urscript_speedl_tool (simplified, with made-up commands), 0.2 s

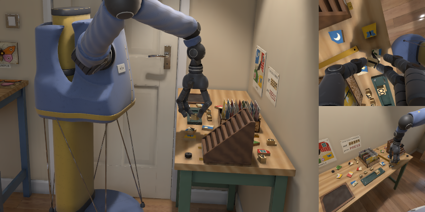R 169 502 1633, 4 100 1, -91 3 42, 31, tips 0 -24 176, 15 38 178, -15 22 180. Base. Camera 1414, 1 28 96, 100 -3 0

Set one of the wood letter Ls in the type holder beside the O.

speedl(in_tool([-0.277, 0.075, 0.001, 0.08, 0.00, -0.99]), a=5)
rq_move(227)
set_thumb([0.000, 0.000, 0.000])
set_index([0.000, 0.000, 0.000])
set_middle([0.000, 0.000, 0.000])
set_base([0.000, 0.000, 0.00])
